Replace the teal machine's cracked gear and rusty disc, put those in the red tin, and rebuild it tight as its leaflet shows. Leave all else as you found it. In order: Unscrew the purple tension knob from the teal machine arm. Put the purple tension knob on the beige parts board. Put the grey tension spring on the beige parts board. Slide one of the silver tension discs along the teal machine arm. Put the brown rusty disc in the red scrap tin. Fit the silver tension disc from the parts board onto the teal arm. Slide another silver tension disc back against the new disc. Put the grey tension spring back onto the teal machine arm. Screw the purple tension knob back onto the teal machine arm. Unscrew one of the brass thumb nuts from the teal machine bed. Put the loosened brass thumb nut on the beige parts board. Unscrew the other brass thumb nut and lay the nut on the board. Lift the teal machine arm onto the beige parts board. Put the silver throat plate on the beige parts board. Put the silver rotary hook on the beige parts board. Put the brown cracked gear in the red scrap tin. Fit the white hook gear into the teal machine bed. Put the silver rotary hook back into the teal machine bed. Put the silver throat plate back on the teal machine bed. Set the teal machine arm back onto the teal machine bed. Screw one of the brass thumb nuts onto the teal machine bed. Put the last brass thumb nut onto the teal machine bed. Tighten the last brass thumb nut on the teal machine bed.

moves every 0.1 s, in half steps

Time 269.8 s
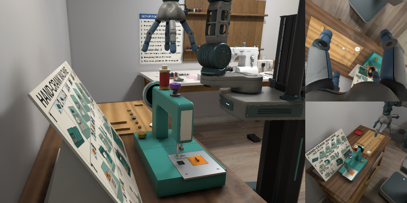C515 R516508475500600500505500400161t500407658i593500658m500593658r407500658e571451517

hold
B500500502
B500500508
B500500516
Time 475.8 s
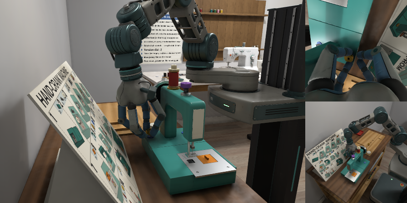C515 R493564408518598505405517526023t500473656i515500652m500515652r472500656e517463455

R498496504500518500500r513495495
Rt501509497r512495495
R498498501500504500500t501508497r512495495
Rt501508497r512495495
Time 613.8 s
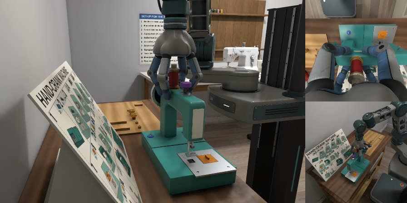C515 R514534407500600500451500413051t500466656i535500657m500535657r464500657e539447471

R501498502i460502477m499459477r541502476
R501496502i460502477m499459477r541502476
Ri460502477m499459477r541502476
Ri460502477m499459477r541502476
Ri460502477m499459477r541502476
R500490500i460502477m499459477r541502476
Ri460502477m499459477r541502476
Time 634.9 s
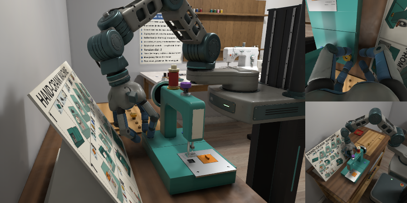C515 R491566408533594506414527543035t500470656i525500654m500524654r472500655e509467450

R525500484t500504499r498500501
R536500496t500497501
R540500498r503500500
R523500512t500496501
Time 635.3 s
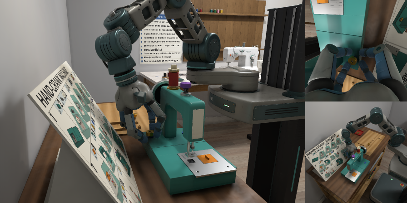C515 R497566407532594506413527542034t500472656i525500654m500524654r465500658e512465450

R497500537r508500498
R481500540r507500498
R474500519r502500499
R473502499i499500500r499500500
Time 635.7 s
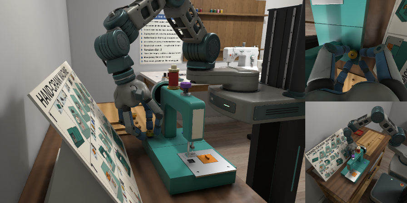C515 R494566413533594506413527542042t500463658i526500654m500524654r472500656e511464454

R469502492t500507498
R479500478t500510497
R498502460t500514496
R514502464t500513496
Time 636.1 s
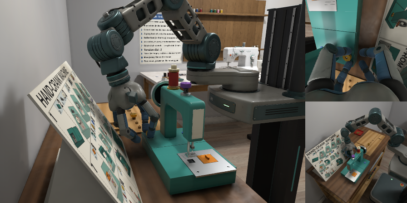C515 R491566407533594506414527543034t500472656i525500655m500524654r469500657e509467450

R525500484t500504499i501500500m500501501
R535500494t500498501
R536500499t500496502r505500499
R519500513r508500498
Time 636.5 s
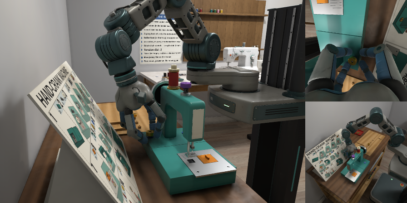C515 R497566408532594506413527542035t500471656i526500655m500525655r465500658e512465450

R495500538t500498501r509500498e500494534
R481498540t500499500r508500498
R474498519i498500500r501500500
R472500498
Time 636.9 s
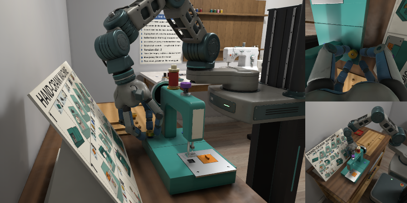C515 R494566413532594506413527542044t500463659i527500655m500525655r473500656e511465454

R468502490t500507498r497500501
R478500480t500510497
R498500460t500514496
R516500463t500514496
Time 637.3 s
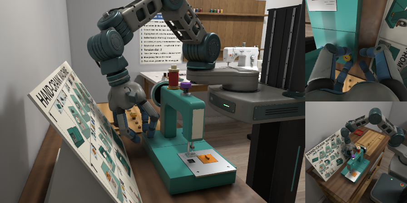C515 R491566407533594506414527543035t500471656i526500655m500525655r468500657e509467450

R525500484t500505499i501500500m500501500
R536500496t500498501r503500499
R537500497t500495501r506500498
R520500512t500496501
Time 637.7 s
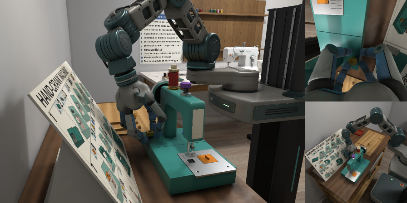C515 R497566407532594506413527542037t500471656i527500655m500526655r465500658e512465450

R495500538r509500497
R480500541r508500498
R474500519r502500499
R472502498i499500500r498500500
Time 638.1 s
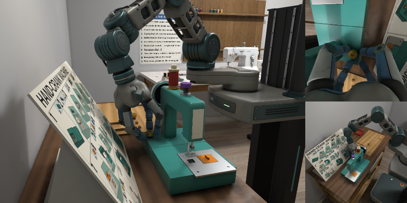C515 R494566413533594506413527542044t500463658i528500655m500526655r473500656e511464454

R469500492t500506498r497500501
R479500478t500510497
R498502460t500513497
R516502463t500513497
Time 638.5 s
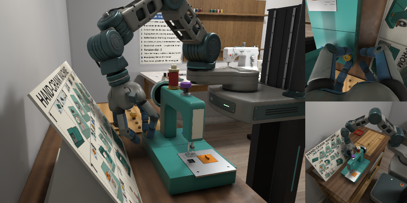C515 R491566407533594506414527543036t500471656i527500655m500526655r468500657e509467450

R525500484t500503499i501500500m500501500
R534500497t500498501m500501501
R536500499t500496502r506500499
R520500512t500497501r508500498
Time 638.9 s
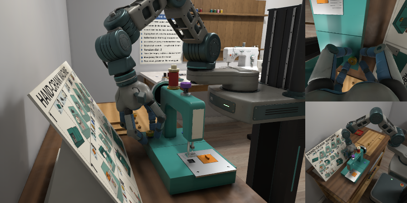C515 R497566408532594506413527542038t500471657i528500655m500527656r465500658e512465450

R497500537r509500498
R480498541i499500500r507500498
R474500519i499500500r501500500
R472500498i500500501m500501500r498500500e483518501
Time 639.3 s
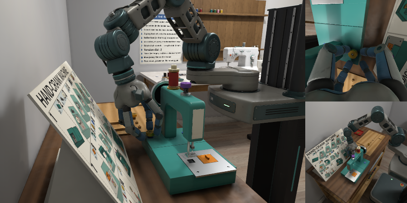C515 R494566413533594506413527542045t500463659i528500656m500528656r472500656e511464453

R469502492r497500501
R481500490t500508498
R503502485t500513496
R514502488t500514496
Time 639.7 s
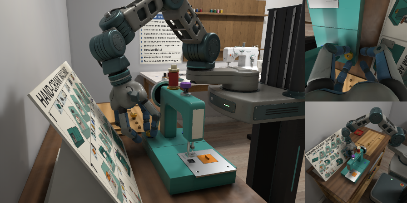C515 R492566410533594506414527542045t500465658i529500656m500528656r470500657e510466452

R509500495t500511497
hold
R500500497
hold
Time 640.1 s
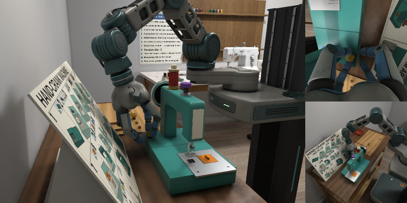C515 R493566409532594506414527543038t500472656i529500656m500528656r469500657e510466451

hold
R497500490t500503499
R492500475t500502499
R501500476r501500499
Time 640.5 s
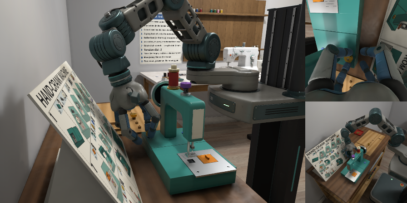C515 R492566408532594506414527543036t500474656i529500656m500528656r464500659e510467450

R515502490t500497501r506500498
R526500499t500495501r511500497
R531500503t500496501r512500496
R515500518r512500496
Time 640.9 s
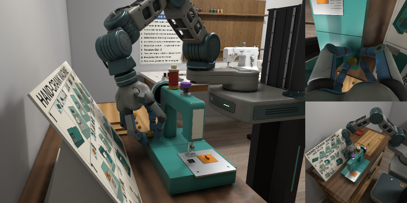C515 R497566408532594506413527542040t500470657i529500656m500528656r466500658e512465450

R494500539r512500496
R478500539
R475500516r500500501
R473500496r496500502
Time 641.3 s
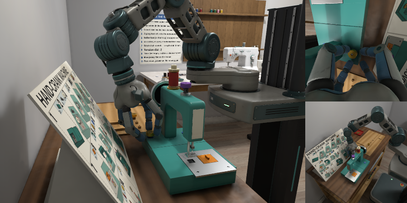C515 R494566413533594506413527542047t500462658i529500657m500528656r474500655e511464454

R471500490r495500502
R481502477t500510498
R499502459t500513497
R517502465t500512497
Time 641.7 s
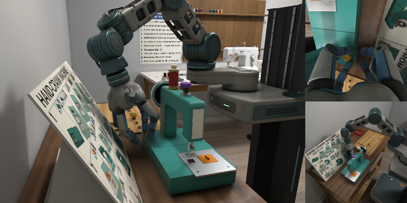C515 R491566407533594506414527543039t500471657i529500657m500528656r468500657e509467450

R527500485t500503499i501500500m500501500r499500500
R537500497t500498501r502500500
R538500499t500496501r504500499
R519500516r507500499
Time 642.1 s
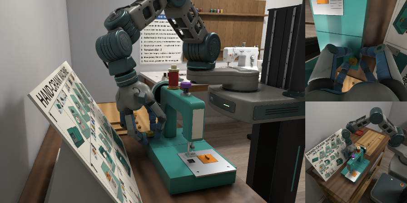C515 R497566407532594506413527542040t500470657i530500657m500529656r465500658e512465450

R492500541r508500498
R478500539
R476500515r501500500
R473500496m500500501r498500501
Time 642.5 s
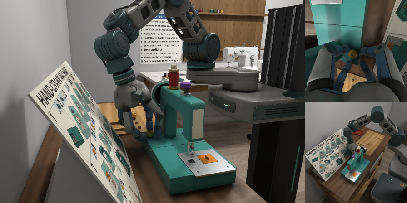C515 R494566413532594506413527542047t500463659i530500657m500529656r471500657e511464453

R469500492
R481500477t500509498e490518488
R502502456t500513497r499500500
R517502462t500512497
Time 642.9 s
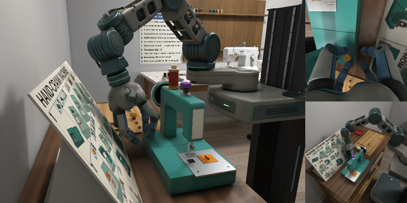C515 R491566407533594506414527543040t500470657i530500657m500529657r466500658e509467450

R523500481t500502499m500501500
R526500491t500498501r505500499
R526500494t500496501r508500498
R525500495r510500497
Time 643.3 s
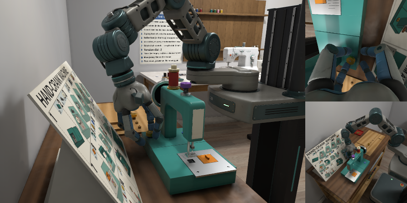C515 R496566407532594506413527542042t500470657i530500657m500530657r461500659e511466449

R520500499r512500497
R504500520r513500496
R485500547r512500496
R478500545r509500497
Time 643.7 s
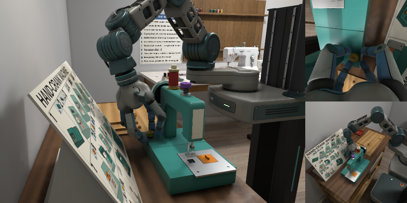C515 R496566411532595506413527542043t500469657i530500657m500530657r472500656e512464452

R480498520r500500501
R484500503r495500502
R483500501t500506499
R483500501t500508498r496500501
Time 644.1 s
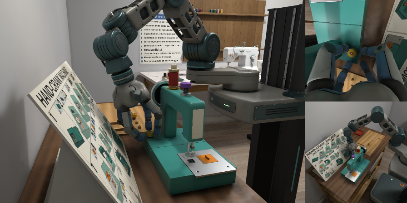C515 R493566414533594506413527542052t500460660i530500657m500530657r470500657e510464454

R485500497t500511497
R483502496t500514496
R482502494t500516495
R479500491t500518494
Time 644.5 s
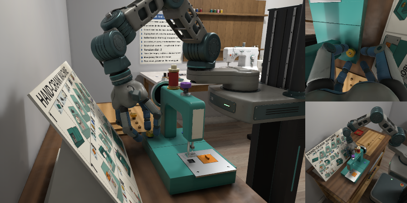C515 R492566413533594506413528541053t500459660i530500657m500530657r469500657e510465453

R479500491t500520493
R491502489t500522493
R508504485t500522493
R515506487t500519494
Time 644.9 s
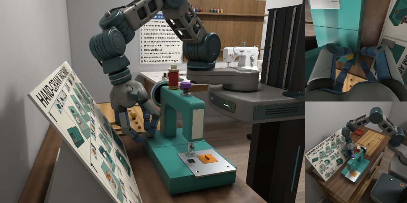C515 R493565410533594506414528542038t500473655i530500657m500530657r469500657e510466452

hold
Rt500508498
Rt500504499
Rt500501500i502500500m500501500r498500500
R491496502500502506500t500497500i504500500m500503500r496500500
